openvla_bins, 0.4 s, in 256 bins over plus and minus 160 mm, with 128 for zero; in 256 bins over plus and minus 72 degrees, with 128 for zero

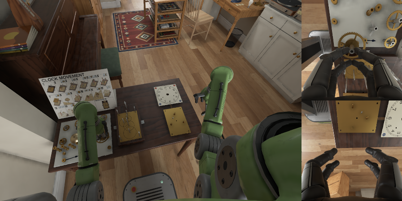R 303 37 765, 0 57 82, -22 -80 56, 69, tips 18 -43 147, 18 42 147, -18 42 147, -18 -42 146. L -272 187 747, -1 56 83, -21 -81 55, 7, tips 18 11 146, 18 -12 146, -18 -4 146, -18 6 145. Base. Camera 858, 0 -57 -82

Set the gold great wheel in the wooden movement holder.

128 128 128 128 128 128 141 128 128 128 128 128 128 128 128 128 128 128 128 184 98 108 128 142 147 0 128 128 128 128 128 128 128 128 128 128 128 128 128 128 128
